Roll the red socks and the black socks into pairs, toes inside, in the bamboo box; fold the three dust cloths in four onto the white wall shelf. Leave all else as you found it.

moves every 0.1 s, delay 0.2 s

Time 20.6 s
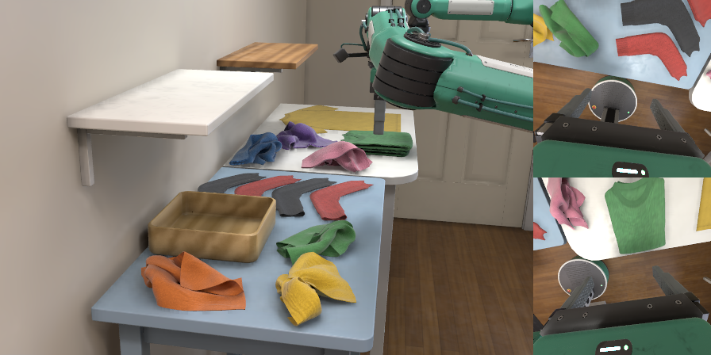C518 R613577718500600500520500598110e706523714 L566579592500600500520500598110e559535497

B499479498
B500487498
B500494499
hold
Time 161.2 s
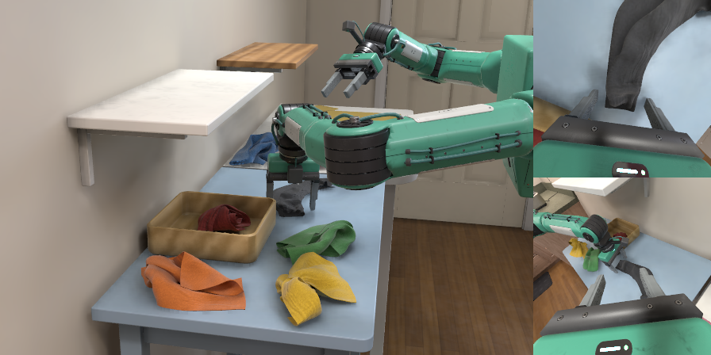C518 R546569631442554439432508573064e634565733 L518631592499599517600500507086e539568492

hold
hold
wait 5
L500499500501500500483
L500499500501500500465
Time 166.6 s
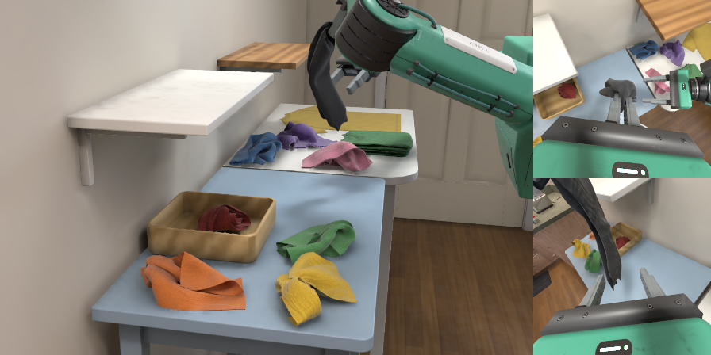C518 R546568631441553439432508573064e634565733 L540529607460581543573500568007e545518499

L498477499502496502500
L498486499
hold
hold
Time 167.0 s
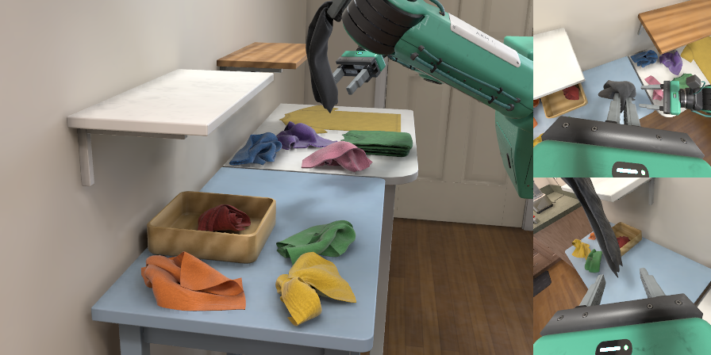C518 R546568631441553439432508573064e634565733 L538519607456579543570500572007e548513500

hold
hold
hold
L502499498
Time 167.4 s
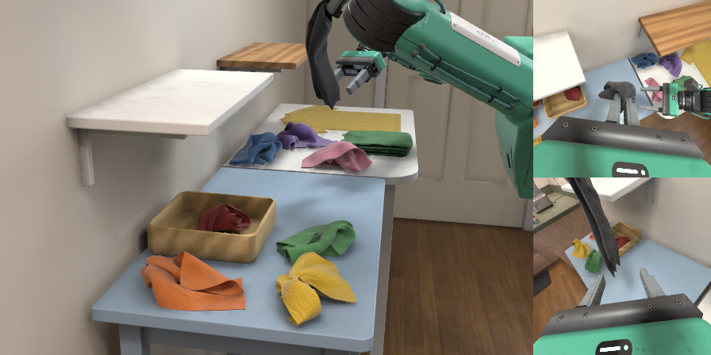C518 R546568631441553439432508573064e634565733 L538519607455579543570500572007e548513500

hold
hold
L501499498
hold
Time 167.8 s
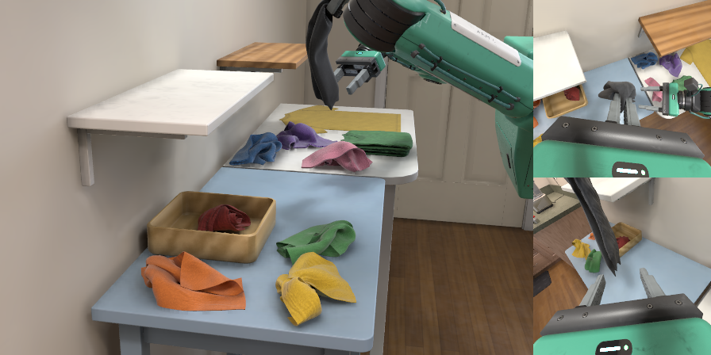C518 R546568631441553439432508573064e634565733 L538519607455579543570500572007e548513500

hold
hold
hold
hold
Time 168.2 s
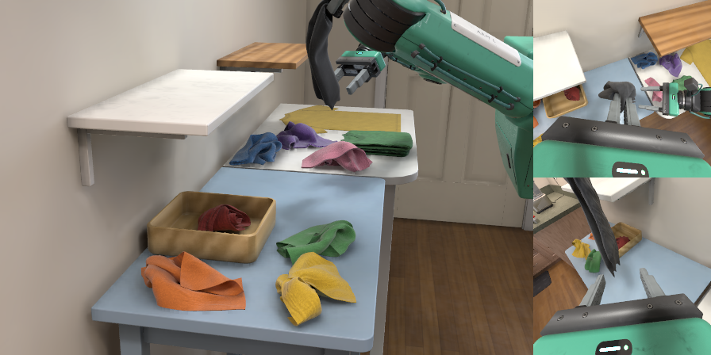C518 R546568631441553439432508573064e634565733 L538519607455579543570500572007e548513500

R501495493500499500497
R501492488500499500496
R501492485
R501495485500500500496
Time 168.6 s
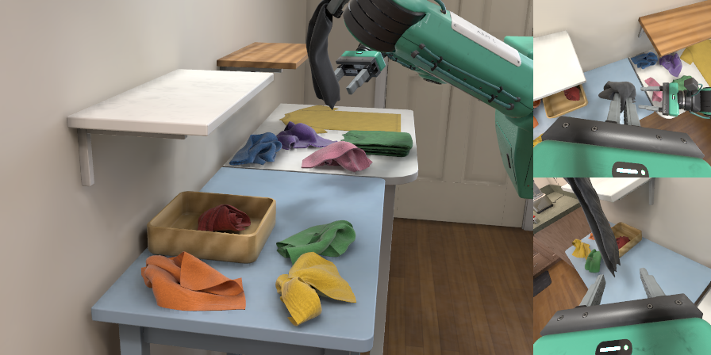C518 R546567628442553439431508572060e632565733 L538519607455579543570500572007e548513500

R499498486
R496500487500500500496
R493502487
R491503487500500501496
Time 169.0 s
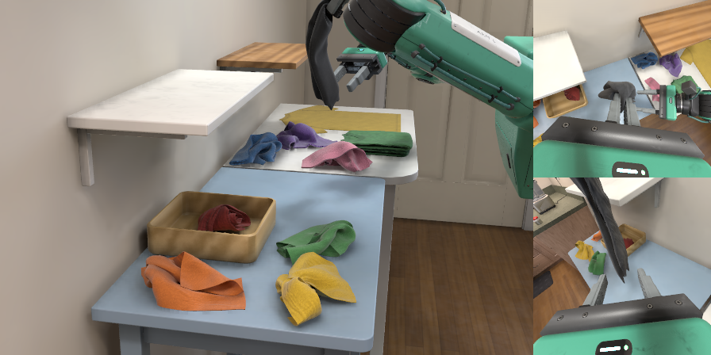C518 R545566623442553439431508572052e626565731 L538519607455579543570500572007e548513500

R489505488
R488506489e485502493
R492505493
R497501497
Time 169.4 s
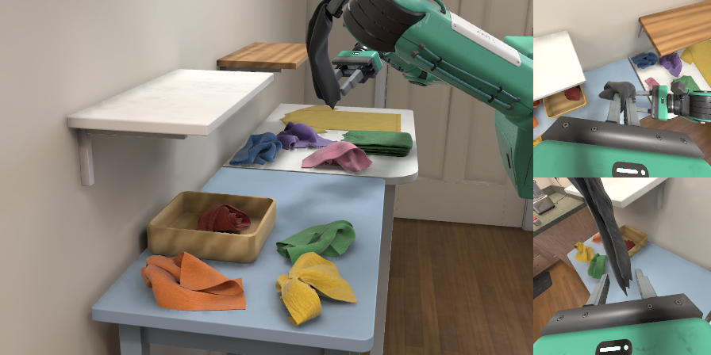C518 R540568618441553438431507572048e619566728 L538519607455579543570500572007e548513500

hold
hold
hold
hold
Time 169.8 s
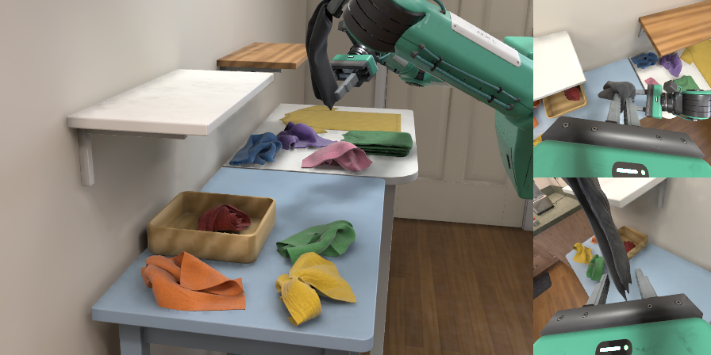C518 R539569618441553439431507572048e618566727 L538519607455579543570500572007e548513500

hold
hold
R501499498500500500486
R500499498500500500472
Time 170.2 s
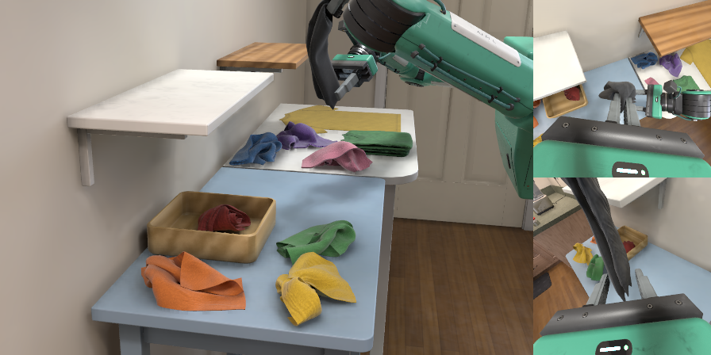C518 R539569618441553439431507572048e618566727 L538519607455579543570500572007e548513500

R499500498
R500500498
hold
hold
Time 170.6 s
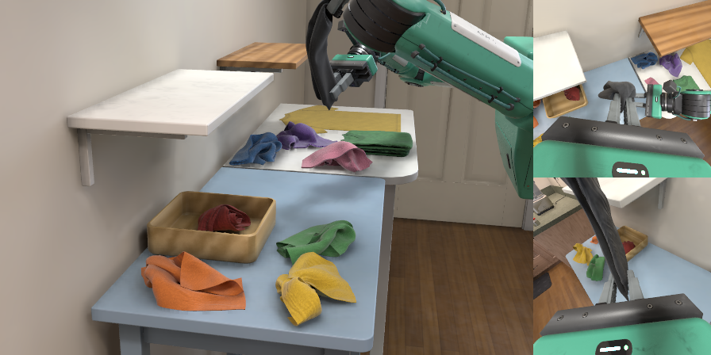C518 R539569617441553438431508572020e618566727 L538519607455579543570500572007e548513500

R501499499500500500480
hold
hold
hold
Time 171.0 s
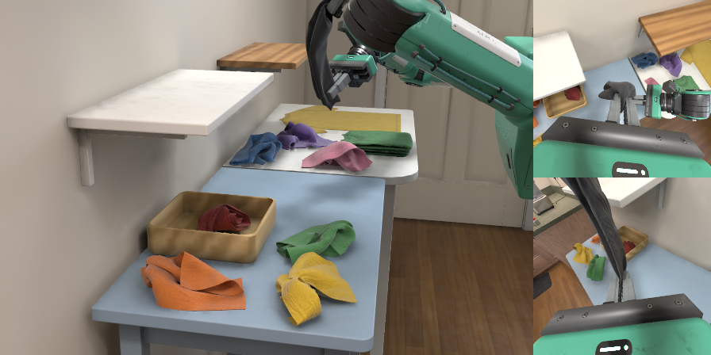C518 R539569617441553438431508572004e618566727 L538519607455579543570500572007e548513500

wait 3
R502500496496502496500 L505501494500499500500
R504501493492503491500 L509503490
R505501492489503489500 L511504489500499499500
R505501493489503489500 L511505490500499499500
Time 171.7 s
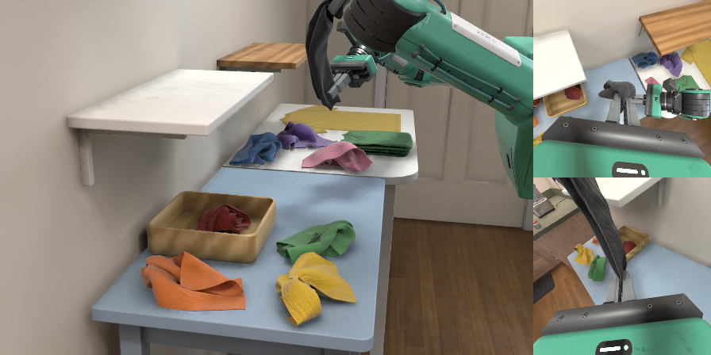C518 R539569616444553436434519573004e617567726 L540520604455579542569500572007e548513498

R505501493489503489500 L511505491
R505500493489503489500 L511504492499499499500
R504501493489504489500 L511504493
R504501494489504489500 L511504494500499500500
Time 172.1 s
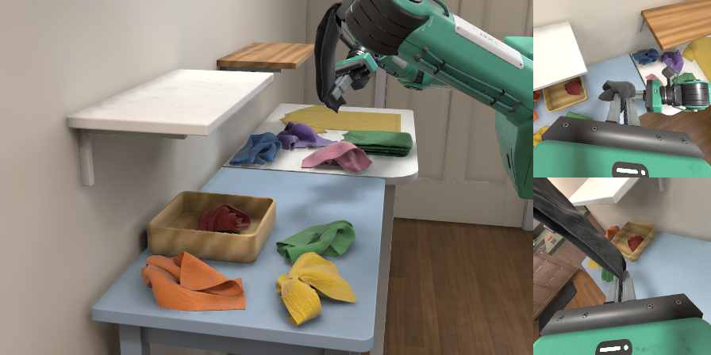C518 R541570613449551431441538572004e617569726 L544522601456580541568500573007e548514496

R504500495489504489500 L512504494500499500500
R504499495489503488500 L511503495
R503499495490504488500 L511503496499499499500
R503499495490504488500 L511504497
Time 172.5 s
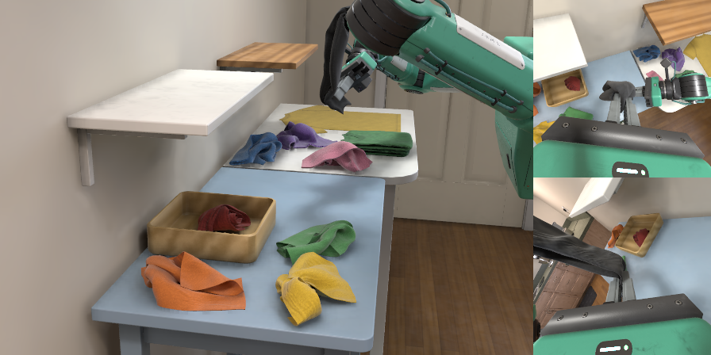C518 R542571611454548425455560566004e618572726 L549524599455580541567500574007e549514495

R503499495490504488500 L511504497
R503499495489504488500 L511503498500499500500
R502498495489504488500 L510503498
R502498496490504488500e501501501 L510503499500499499500
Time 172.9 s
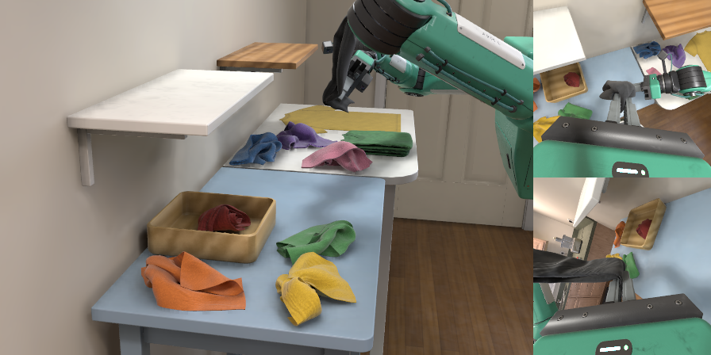C518 R543571609457544421471576558004e618574726 L553526599455580539566500575007e549513495

R502498497490504488500e501501500 L509503499500499499500
R501498497490505488500 L508503500
R501498497490505488500 L508503500500499500500
R500498498490505488500 L508504500499499500500
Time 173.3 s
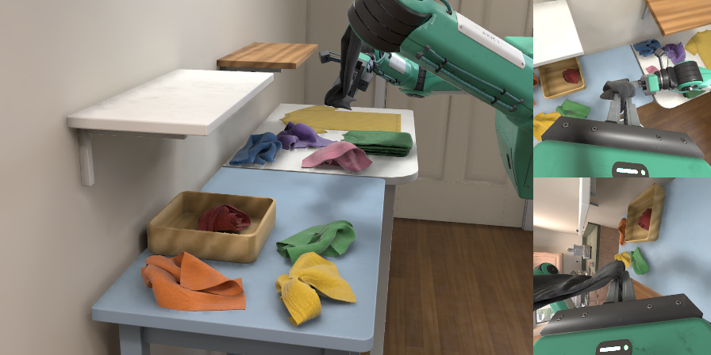C518 R544570608459540418490587547004e618575726 L556527599456581539565500576007e549512496

R500498498490505487500 L508505501
R500497498490505487500 L508505501500499499500
R500497498490504488500 L508506501
R499497498490504488500 L508507501500499500500
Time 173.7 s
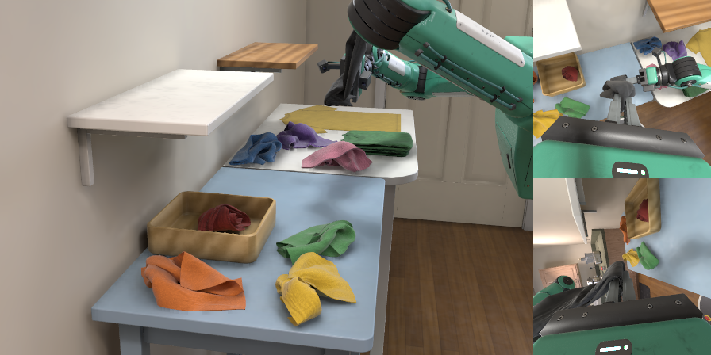C518 R543569608460536416508593536004e619576726 L559529600456581538565500576007e549512498

R499498499490505488500 L508508502499499500500e500497504
R499498500490505487500 L507508502
R498497500490505487500 L506508502500499499500
R497497500490505487500 L506508501
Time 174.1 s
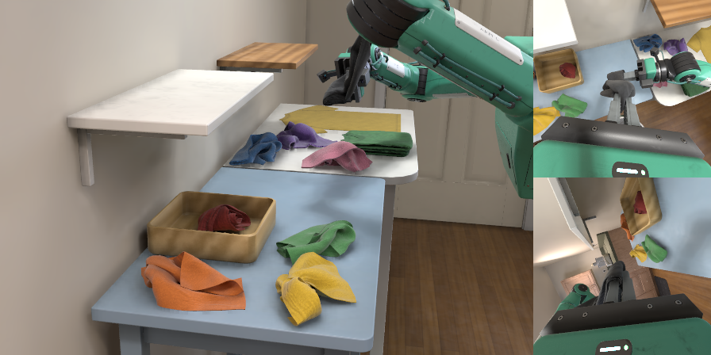C518 R543569608460531414527594521004e620578726 L562533601456582536564500577007e549511499

R497498500490506487500 L505508501500499500500
R497498501490506487500 L505509502500499500500
R497497501490505488500 L504509502
R496497502490505488500 L503509502499499499500
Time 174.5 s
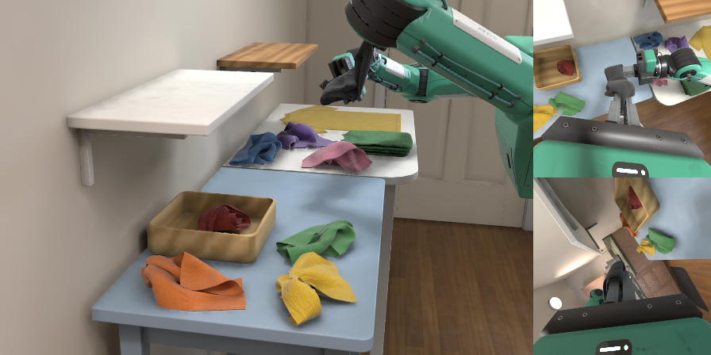C518 R541568609458525413548588503004e621579726 L564537602456582536563500578007e548511501

R496498502490505487500 L502509501
R496498502490505487500 L502508501500499500500
R495498502490506487500 L501507501500499500500
R495498502490506487500e502497502 L499507502
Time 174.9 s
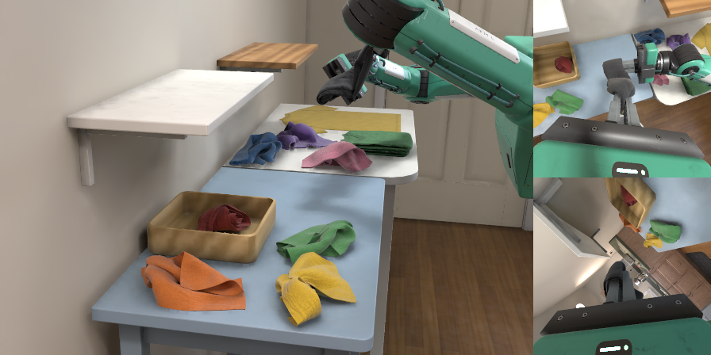C518 R539567610457521412561578489004e621579726 L564541603456583535562500579007e547512503

R495499503490505487500e502497502 L498507502500499499500
R495499503490505487500 L498506502500498499500
R498498501490504487500 L501504501
R502498498490503486500 L504503500
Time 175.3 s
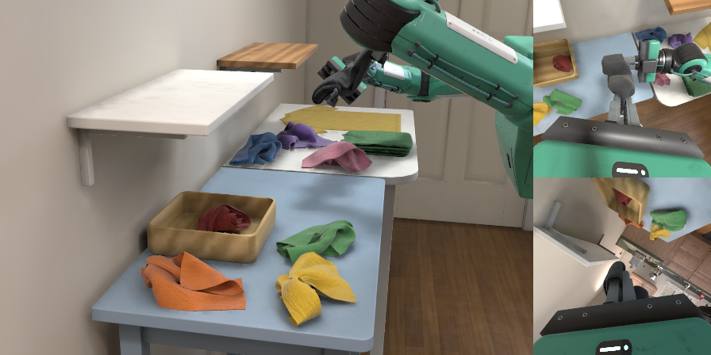C518 R536567612453517413575560471004e622578727 L563544605456583533560499580007e547514505

R503498497491502485500 L506503498500499500500
R503497497491501485500 L505503498
R503497497491501485500 L504502498
R503498496491501485500 L504502499499499500500
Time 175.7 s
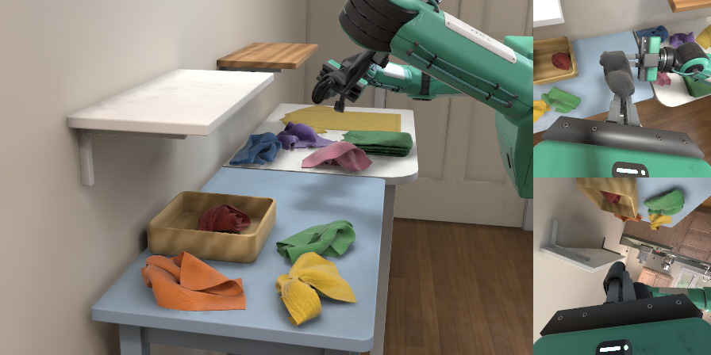C518 R537566611454515412585538462004e623577727 L565546605456584533559500580007e547514506

R503498496491501485500 L505502499
R503497497490502485500 L505502499500499499500
R502497498490502485500 L505503498500499499500
R502497497491501485500 L504503498
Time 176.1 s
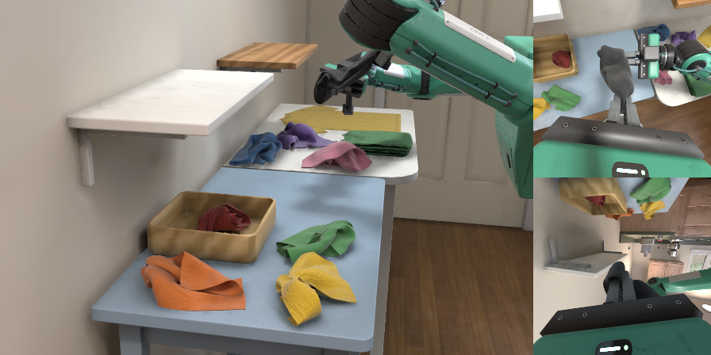C518 R538566610455513412589515457004e623576727 L566547605456584532559500581007e547513507

R502497497491501485500 L504502498500499500500
R503497497491501485500 L504502499
R503498497491501484500 L504502499499499500500
R502498498491501484500 L503502499499499499500
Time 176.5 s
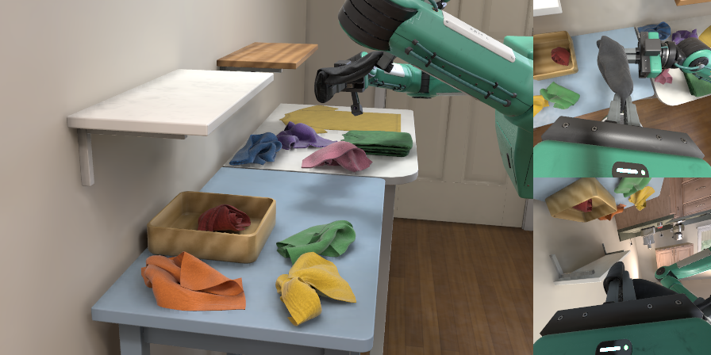C518 R538565609456511411588486455004e623576728 L568549605456584531558500582007e547513508

R502497498491501485500 L503502498
R502497497491501485500 L503502498
R502497497491501485500 L503501498500499500500
R501497498491502484500 L503501499
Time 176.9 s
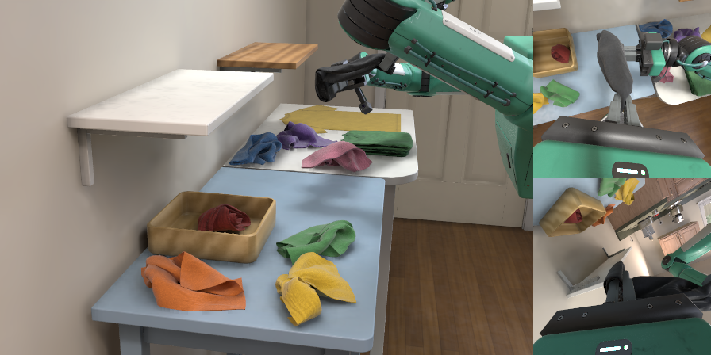C518 R539564609457509410581461457004e623575728 L569550605457585530557500582007e546513509

R501497498491502484500 L503501499500499500500
R502497498491501485500 L503501498500499499500
R502498497492500485500 L502500498500499499500
R501497498492501485500 L502500499500499500500
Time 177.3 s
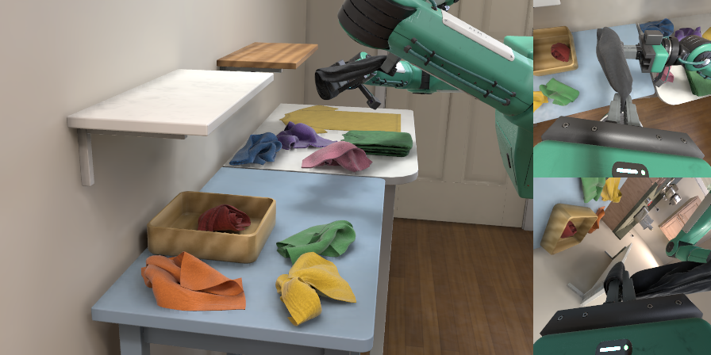C518 R539564609457508410571441461004e623573728 L569550605457585529556500583007e546513509

R501498498495501491500 L502500499500499500500
R501499499
hold
hold
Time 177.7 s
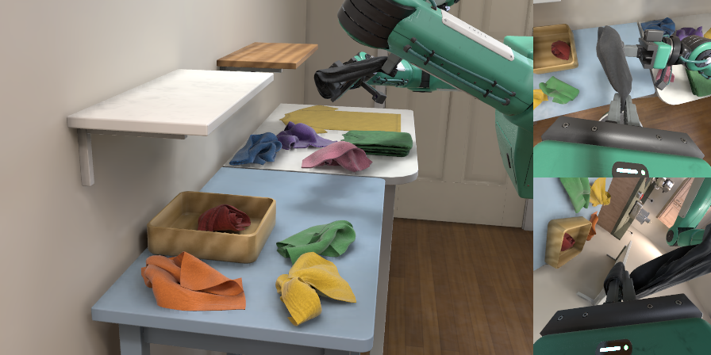C518 R539563609457507410561429465004e623572728 L570551605457586528555500584007e547513510

hold
R501499498
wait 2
R501498498496500493500
R501497498493501487500 L501499498500499500500
R501497498491501484500
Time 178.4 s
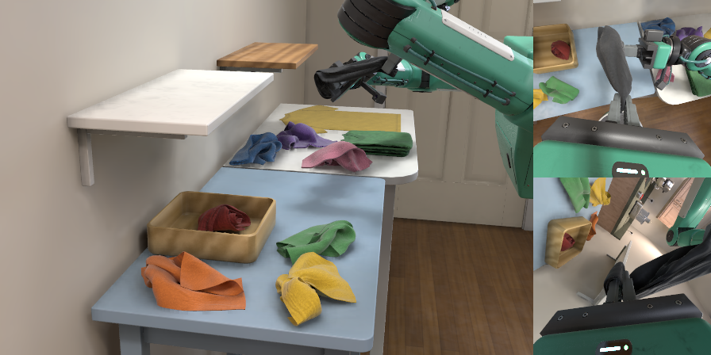C518 R539563608458506410556424468004e623571728 L570551605457586528555500584007e547513510

R501497498491501484500 L502499498499499500500
R500498499491501484500 L502499499499499499500
R500498499491501484500
R500498499491501485500 L501499498500499500500
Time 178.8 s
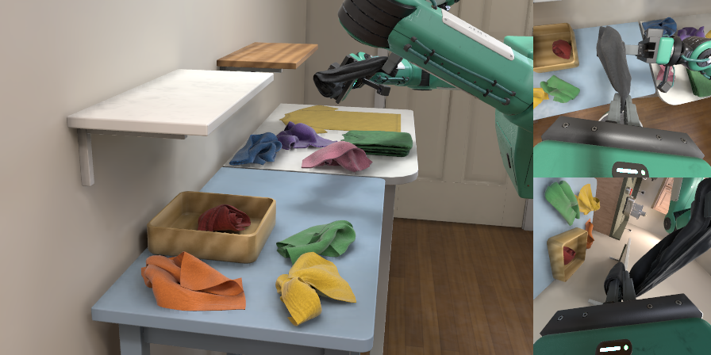C518 R539562608457505410536409478004e623570729 L570551605457586527554500584007e547512511

R501498498492501486500 L502499498500499500500
R501498498495500491500 L502499498
R501498499498500496500
R500499499
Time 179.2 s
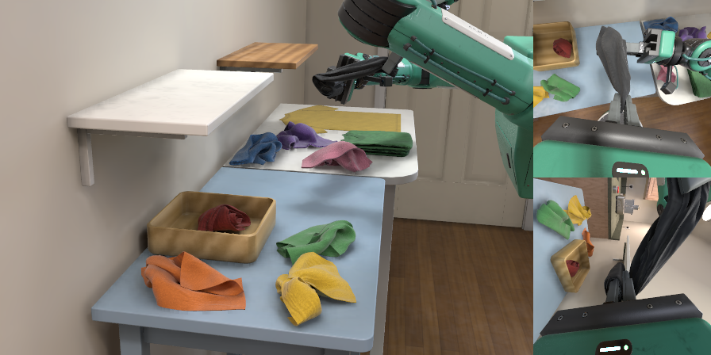C518 R539562608457503410521403486004e623569729 L570551604457586526553500585007e547512511

hold
hold
R502498498497500494500
R503498498493499487500 L500499499
R503498498491499485500
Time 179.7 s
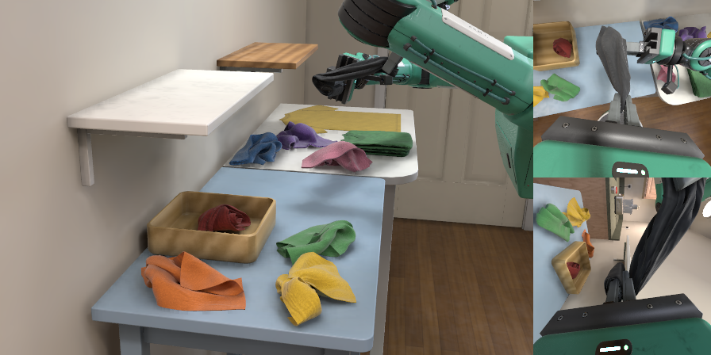C518 R539562608457504410519403487004e622568729 L570551604457586526553500585007e547512511

R503498497491499485500 L500499498500500499500
R503497497492499484500 L500499498
R503497497492499484500 L500499498
R503497498491499484500 L499499498
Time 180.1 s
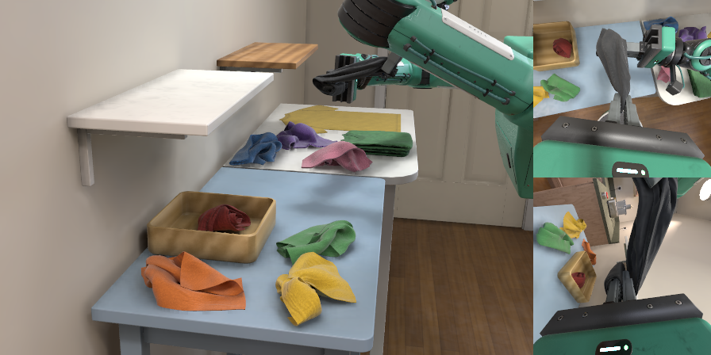C518 R540561607459502409495400501004e622568729 L569551604458587526553500585007e547513510

R503498498491499485500 L499500499499500500500
R502498498492499485500 L499499499
R502497498492499484500 L499499499500500499500
R502497498491499484500
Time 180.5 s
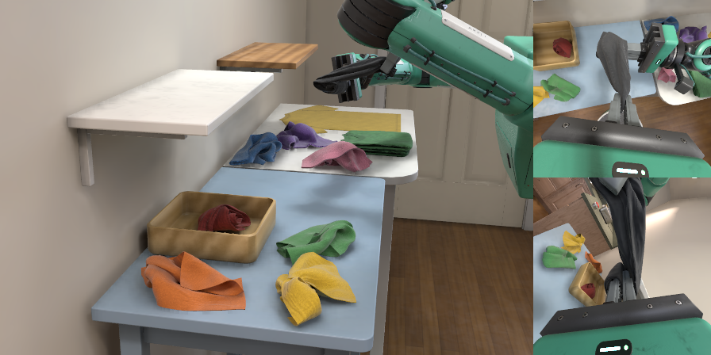C518 R541560607460500408472405512004e623568729 L569551604458587525553501585007e546513510

R502497498491500484500 L499499498
R502498499492499485500 L499499498
R502497499492499485500 L498499499499499500500
R501497499492499484500 L498499499
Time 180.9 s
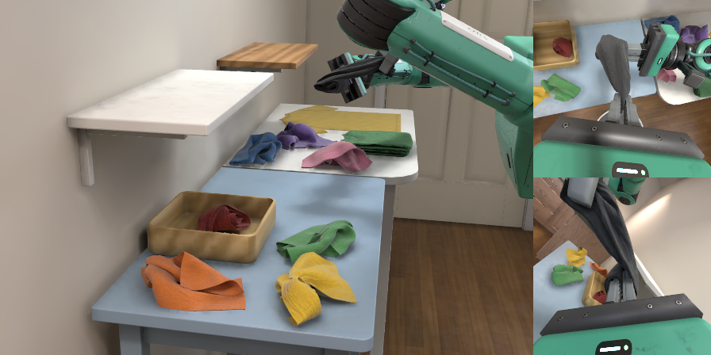C518 R542559607461497408451416523004e623568729 L568551604459587526553500585007e546514510

R501497499492499484500 L498499499500500499500
R501498499492499484500 L498499498
R501498498491499484500 L498499498
R501498498491499485500 L498499499
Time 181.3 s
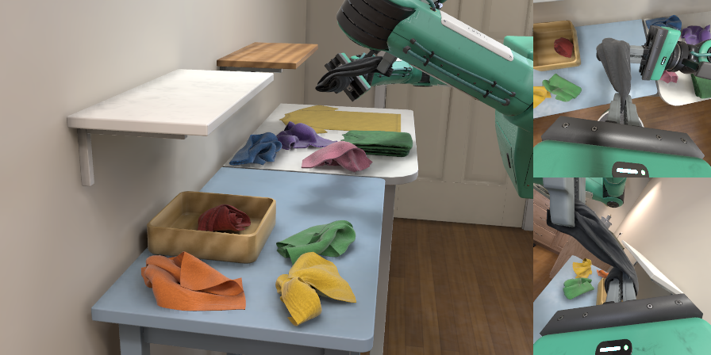C518 R542559607461496408433433531004e623567729 L567551604460588525553500585007e546514509

R501498499492499485500 L498499500
R501498500492499484500 L498499499499500499500
R501497499492499484500 L498499499
R501497499492500485500 L497499499
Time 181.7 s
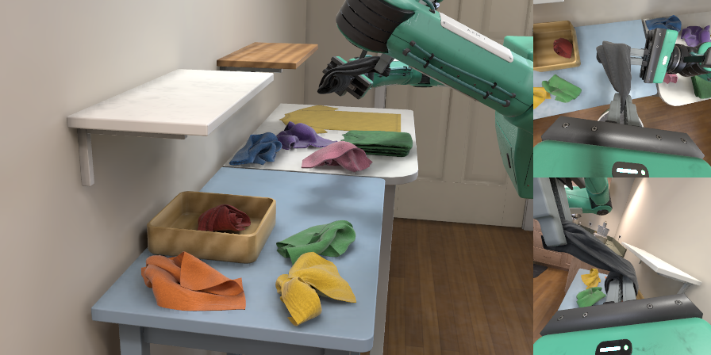C518 R542558607461494408421452537004e623567729 L565551605460588525553500585007e546515509

R500497499492500485500 L497499499
R500498500492499484500 L497499499
R500498500492499484500 L497499499
R500498500491499484500 L497499499
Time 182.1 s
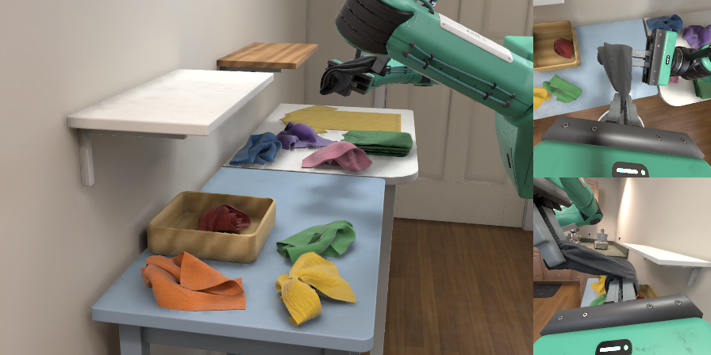C518 R542557607460492409412476541004e623566729 L564551605461589524553500585007e545515509

R500498499491499485500 L497499500500500499500
R499499499492499485500 L497500500
R499499500492499484500 L496500499
R500498500492499484500 L496499499
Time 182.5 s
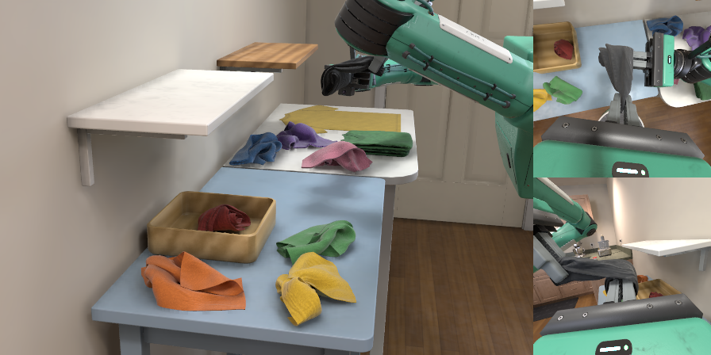C518 R542557607459490409409502541004e623566729 L562551605461589524553500585007e545516509

R500498500492499485500 L497499500499499500500
R499498500492499485500 L497500500
R499499500491499484500 L496500500500500499500
R499499500491499484500 L496500499
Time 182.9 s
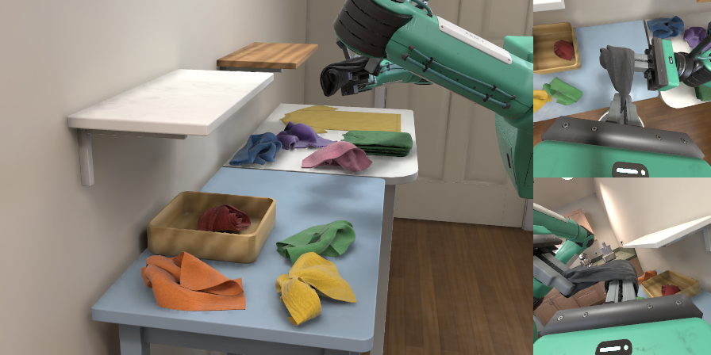C518 R541557608458489410412528538004e623565729 L560551605461589523553501585007e545516509

R499499500492499486500 L496500499
R500499500495500491500
hold
hold
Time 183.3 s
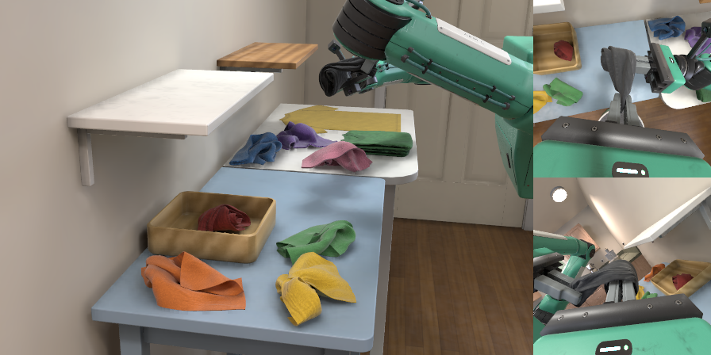C518 R540556609456488411420550532004e624566730 L558551606462590524553500585007e544517508

hold
hold
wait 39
L500504497
L498509496e499504495
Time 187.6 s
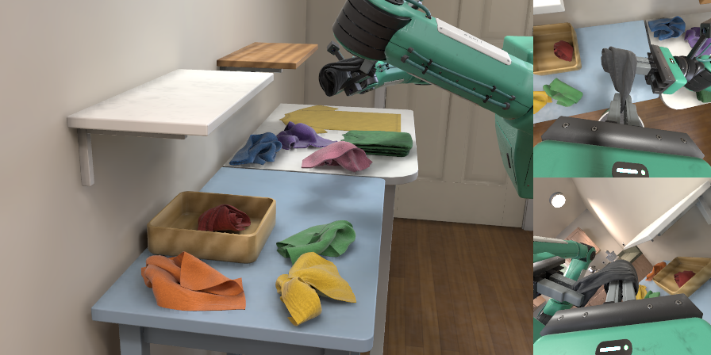C518 R540557609456488411420551532004e624566730 L558551606462590524553500585007e544517508

L497511495
L497510495500500500500
L497510496
L496510497
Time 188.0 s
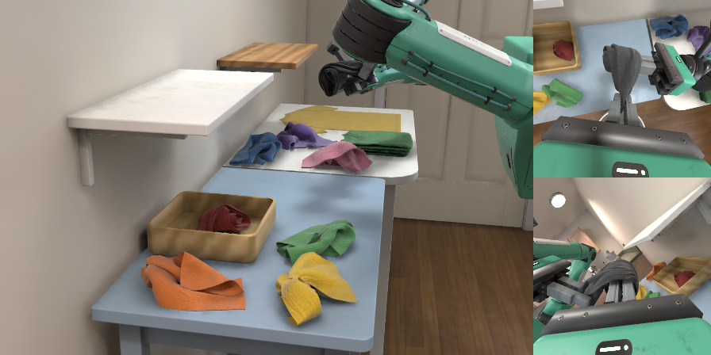C518 R540557609456488411420551532004e624566730 L556556604462590523553500585007e544519506

L495511497
L493512498
L493513498
L493512498
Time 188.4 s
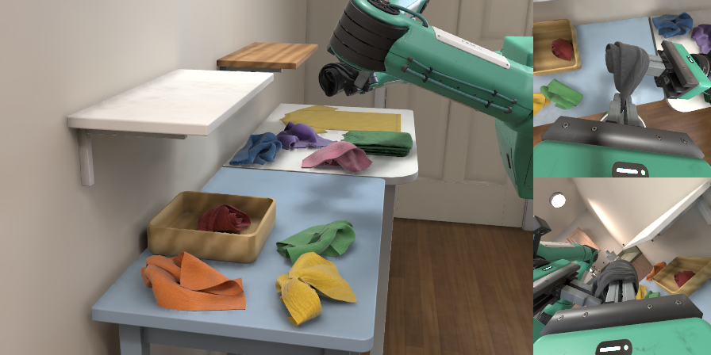C518 R540557609456488411420551533004e624566730 L554560604462590523553500585007e543523505

L494510498
L495507498500500500513
L498504497
R501498499 L501501496499500500531
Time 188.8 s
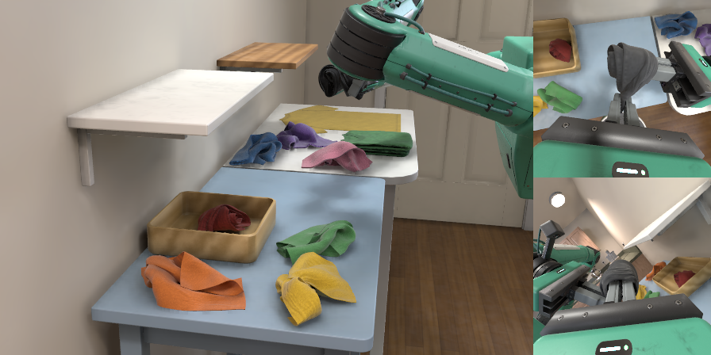C518 R540557608456488411420551533004e624566729 L551565604462589524553500585009e542526504

L502499496
L503498496
hold
hold
